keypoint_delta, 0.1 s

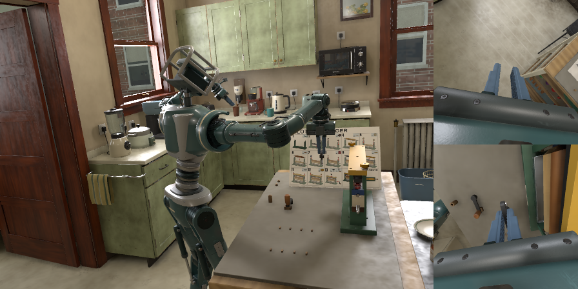R 399 402 1400, 0 100 0, 93 0 -37, 7. L 69 269 2215, 62 76 19, 30 0 -96, 20. Base. Camera 655, -2 23 97, 100 10 0

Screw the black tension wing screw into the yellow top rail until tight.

R516449485504500499495500502 L500500500 B500500500
